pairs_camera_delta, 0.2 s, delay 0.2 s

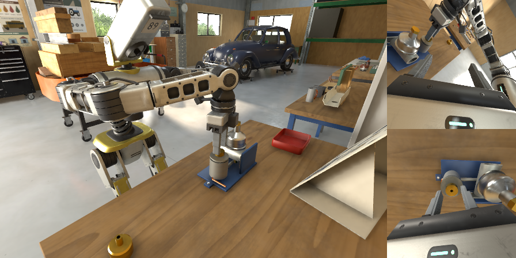R 81 53 613, 0 90 43, 47 -38 80, 44. L 70 -134 764, -37 63 -68, -83 -55 -5, 89. Base. Camera 1317, 0 -90 -43

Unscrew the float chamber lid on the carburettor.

R: position x=+0 y=+15 z=+7 rotation rx=+0.0 ry=+0.0 rz=-0.1 | L: position x=+0 y=+0 z=+0
